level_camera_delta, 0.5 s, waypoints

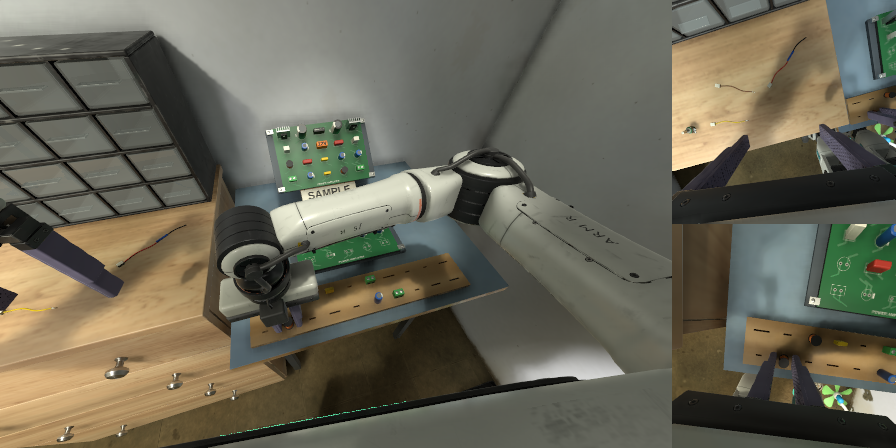R -93 450 142, 0 100 0, 96 0 27, 28. L -383 292 131, 0 100 0, 99 0 14, 128. Base. Head -8 49. Camera 1328, 0 75 66, 100 0 0

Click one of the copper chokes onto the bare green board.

R500491501500500500472 B500500500
